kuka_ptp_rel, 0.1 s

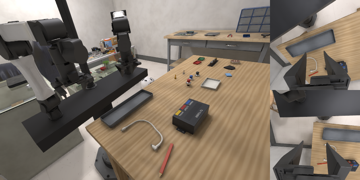R joints 15 -5 97 88 89 22, 249 -229 1030, -1 1 -100, 12 99 1, 75. L joints 45 16 81 78 92 22, 279 66 995, 7 -3 -100, 39 92 0, 57. Camera 759 -407 1289, -58 63 -52, 78 61 -13

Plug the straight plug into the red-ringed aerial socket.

R: PTP_REL {A1 -1.98, A2 -0.42, A3 0.40, A4 0.00, A5 -0.01, A6 -2.38}
L: PTP_REL {A1 0.53, A2 1.47, A3 -0.76, A4 -1.59, A5 0.00, A6 -3.44}
L: GRIP(52.5)
